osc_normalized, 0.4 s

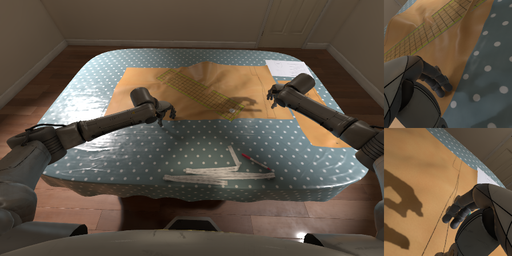R 766 -415 61, 3 -3 -100, 100 -6 3, 48, tips 13 19 134, 25 83 135, 6 83 135, -10 43 71. L 650 155 19, -7 5 -100, -82 56 9, 64, tips 12 -11 134, 25 -92 135, 7 -90 135, -11 -44 72. Camera 128 2 663, 59 2 -80, 3 -100 0

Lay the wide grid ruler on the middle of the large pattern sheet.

[0.001, -0.019, -0.164, 0.000, 0.000, 0.000, 0.06, 0.000, 0.000, 0.000, 0.000, 0.000, 0.000, 0.000, 0.000, 0.000, 0.000, 0.000, 0.000, 0.000, -0.001, 0.000, 0.000, 0.000, 0.000, -0.24, 0.000, 0.000, 0.000, 0.004, 0.008, -0.001, 0.000, 0.000, 0.000, 0.000, 0.000, 0.000]
